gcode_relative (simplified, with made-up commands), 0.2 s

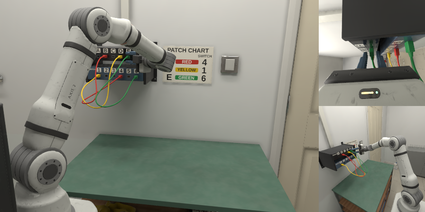R 666 -60 1285, 55 84 0, 0 0 -100, 26. Base. Camera -507 -427 1380, 95 18 -25, 19 -98 1

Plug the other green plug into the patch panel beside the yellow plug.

G91 G1 X-11.2 Y-12.9 Z-0.6
